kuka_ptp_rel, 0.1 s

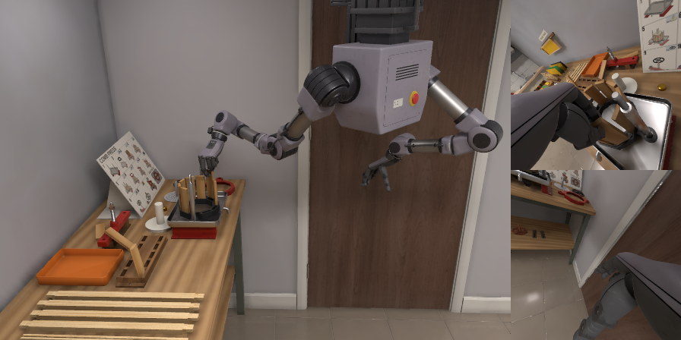R joints -57 12 136 10 -46 9, 161 -270 90, -9 14 -99, 100 2 -9, 96, tips 15 -12 123, 26 105 124, 5 106 125, -16 106 122, -40 102 103. L joints 39 -10 56 -44 -105 98, 579 289 190, -3 0 -100, 18 -98 0, 5, tips 15 -34 124, 21 -54 126, 5 -54 125, -12 -42 56, -28 -40 51. Torso joints 730. Base. Camera -770 1191 815, 71 -61 -36, -66 -75 -3

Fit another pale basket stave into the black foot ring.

L: PTP_REL {A1 0.29, A2 -0.01, A3 -1.18, A4 -0.20, A5 0.21, A6 0.51}
L: GRIP(0.0)
